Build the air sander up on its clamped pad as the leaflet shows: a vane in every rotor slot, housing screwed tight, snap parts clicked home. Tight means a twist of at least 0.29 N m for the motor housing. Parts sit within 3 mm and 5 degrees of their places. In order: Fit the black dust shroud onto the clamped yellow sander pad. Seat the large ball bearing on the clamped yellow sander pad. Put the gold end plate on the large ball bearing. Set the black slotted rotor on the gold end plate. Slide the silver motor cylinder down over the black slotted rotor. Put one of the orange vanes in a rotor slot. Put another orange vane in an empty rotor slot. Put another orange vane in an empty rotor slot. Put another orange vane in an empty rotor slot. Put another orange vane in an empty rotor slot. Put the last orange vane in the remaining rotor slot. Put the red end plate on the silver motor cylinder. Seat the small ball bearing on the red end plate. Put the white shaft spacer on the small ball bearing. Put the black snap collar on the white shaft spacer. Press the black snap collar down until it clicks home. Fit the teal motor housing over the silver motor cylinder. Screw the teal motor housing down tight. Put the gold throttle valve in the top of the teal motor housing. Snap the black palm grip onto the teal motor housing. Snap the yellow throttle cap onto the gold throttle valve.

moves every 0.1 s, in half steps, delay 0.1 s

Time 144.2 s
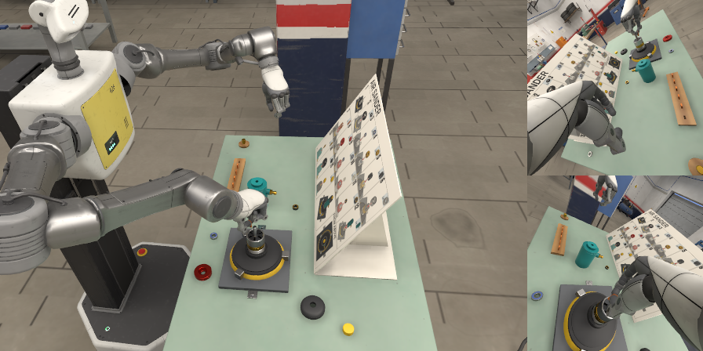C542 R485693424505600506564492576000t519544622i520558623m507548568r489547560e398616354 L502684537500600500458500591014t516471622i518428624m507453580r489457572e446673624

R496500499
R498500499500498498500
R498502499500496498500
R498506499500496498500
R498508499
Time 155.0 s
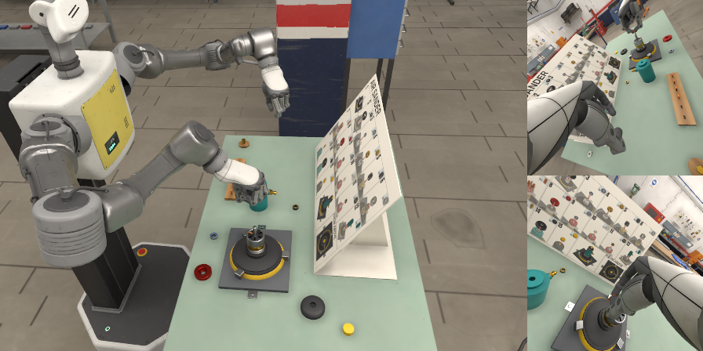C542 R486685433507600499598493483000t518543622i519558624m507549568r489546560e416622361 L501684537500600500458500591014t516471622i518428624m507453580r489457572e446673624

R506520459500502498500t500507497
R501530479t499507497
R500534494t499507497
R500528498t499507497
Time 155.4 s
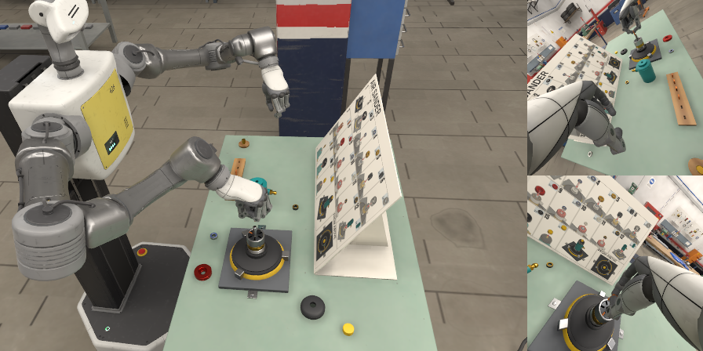C542 R488690425508600499598492482000t518543622i519558624m507549568r489546560e409624357 L502684537500600500458500591014t516471622i518428624m507453580r489457572e446673624

R498516500t499507497
Rt499507497
Rt499507497
Rt499507497
Rt499507497
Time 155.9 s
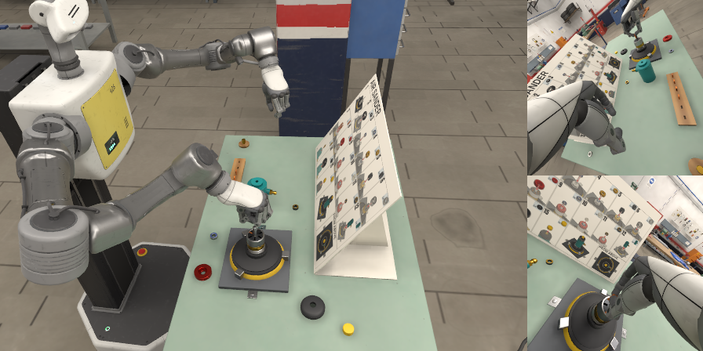C542 R488694425508600499598492482000t518543622i519557624m507549568r489546560e410627356 L502684537500600500458500591014t516471622i518428624m507453580r489457572e446673624

Rt499507497
Rt499507497
R497498503t499507497
Rt499507497
Rt499507497
Rt499507497
Rt499507497
R498498499500498500500t499507497
R498500499500496502500t499507497
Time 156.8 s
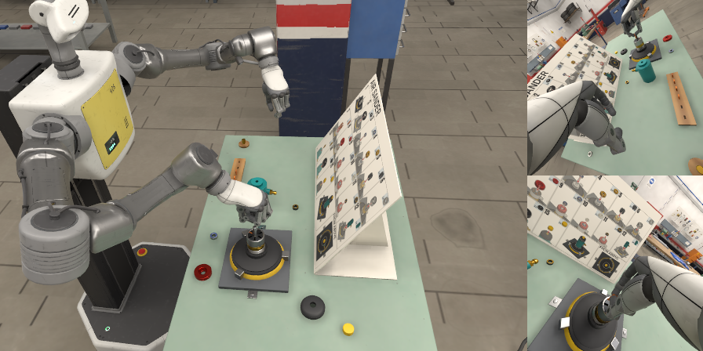C542 R488693425508600499598492482000t518543622i519557624m507549568r489546560e410627357 L502684537500600500458500591014t516471622i518428624m507453580r489457572e446673624

R497500497502496501500t499507497
R499500496502496500500t499507497
R499502496502496500500t499507497
R498504499502496500500t499507497
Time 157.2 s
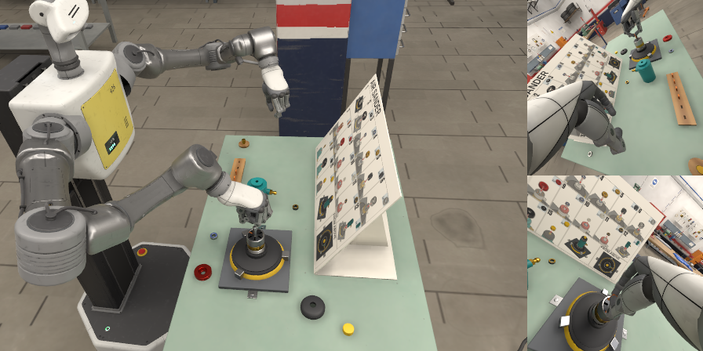C542 R488694425508600500599492485000t518543622i519557624m507549568r489546560e408627356 L502684537500600500458500591014t516471622i518428624m507453580r489457572e446673624

R498506499t499507497
R498508499500498500500t499507497
R498510500t499507497
R498510500t499507497
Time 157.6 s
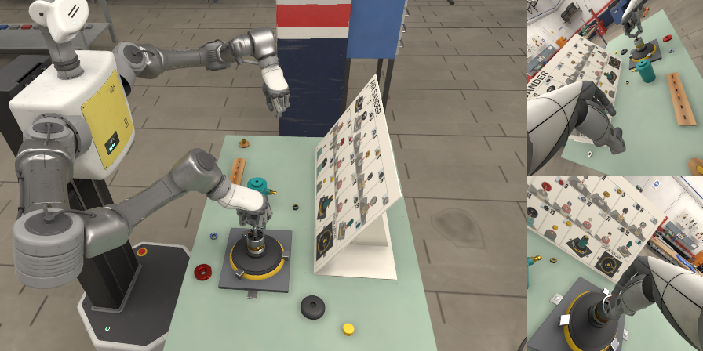C542 R488695424508600501599492486000t518543622i519557624m507549568r489546560e408628355 L502684537500600500458500591014t516471622i518428624m507453580r489457572e446673624

R498510500t499507497
R498508500t499507497
R498508500t499507497
R498508499t499507497
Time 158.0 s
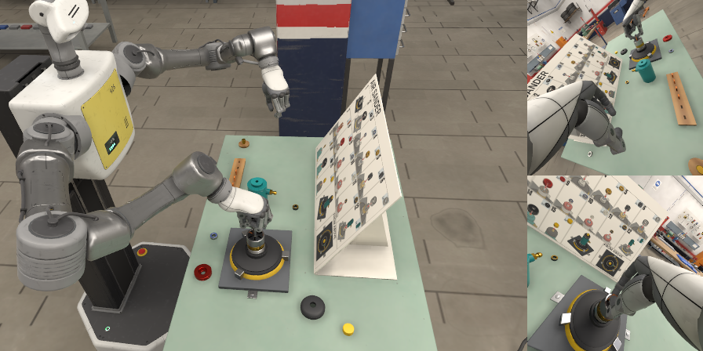C542 R488698425508600501599493487000t518543622i519557624m507549568r489546560e408629355 L502684537500600500458500591014t516471622i518428624m507453580r489457572e446673624

R496508499t499507497
R498508500t499507497
R498506500t499507498
Rt499507498
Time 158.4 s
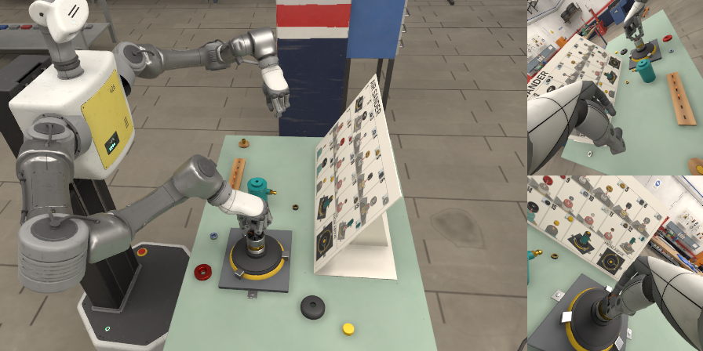C542 R487700424507600501599493487000t518543622i519557624m507549568r489546560e408631355 L502684537500600500458500591014t516471622i518428624m507453580r489457572e446673624

Rt499507497
Rt499507497
Rt499506498i501495497
Rt500502499i501498499
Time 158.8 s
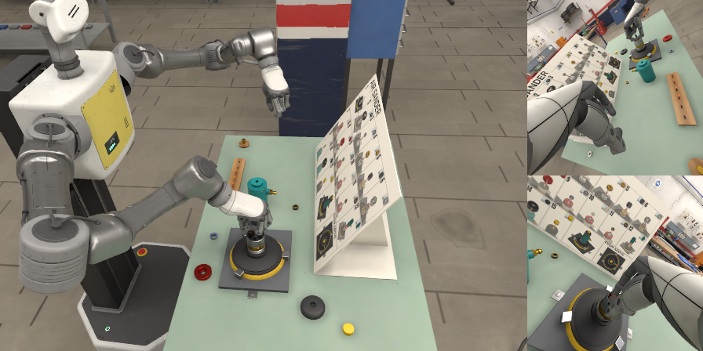C542 R488700424508600501599493487000t518543622i519557624m507549568r489546560e408631355 L502684537500600500458500591014t516471622i518428624m507453580r489457572e446673624

Rt500499500i500501500
hold
Rt500499500
Rt500499500i500501500
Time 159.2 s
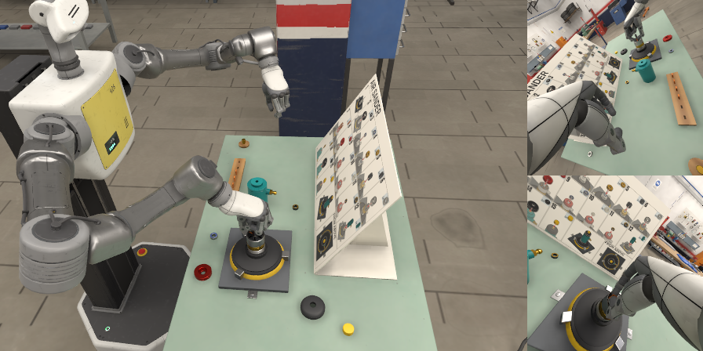C542 R488700424508600501599493487000t518541622i519559624m507549568r489546560e408631355 L502684537500600500458500591014t516471622i518428624m507453580r489457572e446673624

Rt499497500i499503500
Rt499495500i499507500m500499503r500499503
Ri499505500m500498507r500499506
Rt500498500m500500506r500499507
